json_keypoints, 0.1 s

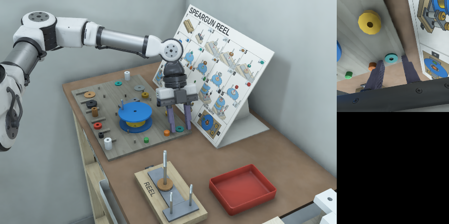R 713 -42 884, -15 -38 -91, 93 -36 0, 37. Base. Camera 191 -638 1503, 51 64 -58, 78 -62 0
{"arm": {"points": [731.5, 3.3, 993.6, 686.7, -31.9, 884.2, 739.7, -52.7, 883.9]}, "base": [0.0, 0.0, 0.000]}

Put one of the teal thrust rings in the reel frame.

{"arm": {"points": [731.5, 2.3, 991.5, 687.4, -33.1, 882.3, 737.8, -52.8, 881.8]}}
